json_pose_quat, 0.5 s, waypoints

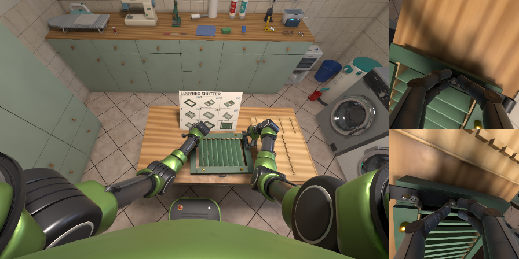R 519 -348 68, -27 10 -96, -88 -42 21, 11, tips 0 -14 145, 12 14 147, -12 13 146. L 511 23 67, -25 13 -96, 93 30 -20, 11, tips 0 14 146, 12 -13 147, -12 -14 147. Base. Camera 101 0 998, 49 1 -87, 2 -100 0
{"right": {"position": [0.519, -0.348, 0.068], "rotation": [0.034, 0.831, -0.537, -0.141], "gripper": 0.011, "thumb": [0.000, -0.014, 0.145], "index": [0.012, 0.014, 0.147], "middle": [-0.012, 0.013, 0.146]}, "left": {"position": [0.511, 0.023, 0.067], "rotation": [0.138, -0.593, -0.793, 0.023], "gripper": 0.011, "thumb": [0.000, 0.014, 0.146], "index": [0.012, -0.013, 0.147], "middle": [-0.012, -0.014, 0.147]}, "base": [0.000, 0.000, 0.000]}

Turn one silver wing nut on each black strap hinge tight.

{"right": {"position": [0.517, -0.349, 0.085], "rotation": [0.067, 0.938, -0.315, -0.129], "gripper": 0.010, "thumb": [0.000, -0.014, 0.146], "index": [0.012, 0.014, 0.146]}, "left": {"position": [0.507, 0.021, 0.083], "rotation": [0.129, -0.377, -0.916, 0.056], "thumb": [0.000, 0.015, 0.145], "middle": [-0.012, -0.013, 0.147]}, "base": [0.000, -0.001, 0.001]}
